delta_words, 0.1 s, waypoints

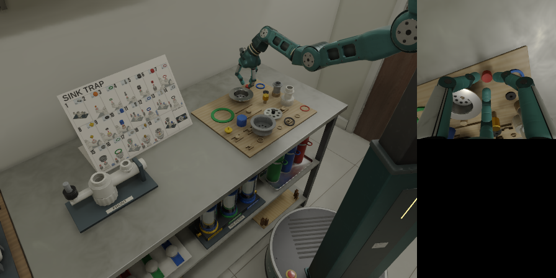R 174 739 1195, 1 100 0, 98 -1 -19, 29, tips 0 -23 153, 20 11 152, -20 12 152. Base. Camera 783, -1 68 73, 100 2 0

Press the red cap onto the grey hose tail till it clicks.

R down 14 tipleft 1 open 1t500499500i500500500m500500500 B500500500
